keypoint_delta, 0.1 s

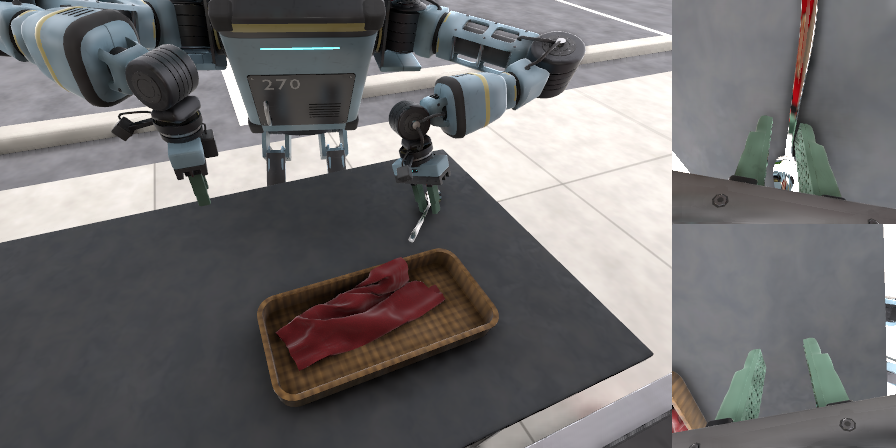R -238 410 475, -1 100 0, -34 0 94, 35. L 226 529 571, 35 90 -25, -69 43 58, 22. Base. Camera 552, 1 72 69, 100 -2 0

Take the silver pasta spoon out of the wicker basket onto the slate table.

R500500500 L501500500496502503502499497 B500500500
